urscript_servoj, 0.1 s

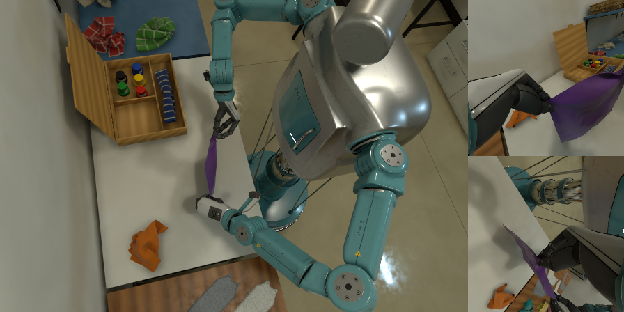R joints 54 42 -73 123 73 -65 -109, 350 -45 257, 56 48 -67, -83 29 -48, 0, tips 12 41 124, 22 47 125, 3 49 125. L joints 95 61 -127 115 36 -10 83, 426 166 257, -9 -50 -86, -94 33 -9, 0, tips 13 -39 125, 19 -50 125, 5 -48 125. Torso joints 432. Base. Camera 531 404 1275, -20 -33 -92, -96 23 12
servoj([0.9503, 0.7251, -1.2738, 2.1520, 1.2757, -1.1288, -1.9051]) # right
rq_move(255) # right
set_thumb([0.012, 0.041, 0.124]) # right
set_index([0.022, 0.047, 0.125]) # right
set_middle([0.003, 0.049, 0.125]) # right
servoj([1.6612, 1.0597, -2.2206, 2.0076, 0.6344, -0.1694, 1.4485]) # left
rq_move(255) # left
set_thumb([0.013, -0.039, 0.125]) # left
set_index([0.019, -0.050, 0.125]) # left
set_middle([0.005, -0.048, 0.125]) # left
set_torso([0.432])
set_base([0.000, 0.000, 0.0000])

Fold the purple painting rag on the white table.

servoj([0.9080, 0.7597, -1.2520, 2.0542, 1.3859, -1.0291, -2.1330]) # right
set_thumb([0.017, 0.063, 0.116]) # right
set_index([0.019, 0.035, 0.119]) # right
set_middle([0.005, 0.042, 0.122]) # right
servoj([1.6569, 0.9821, -2.2400, 1.9110, 0.6691, -0.1222, 1.4445]) # left
set_thumb([0.017, -0.064, 0.116]) # left
set_index([0.020, -0.034, 0.119]) # left
set_middle([0.005, -0.042, 0.122]) # left
set_base([0.000, 0.000, -0.0001])
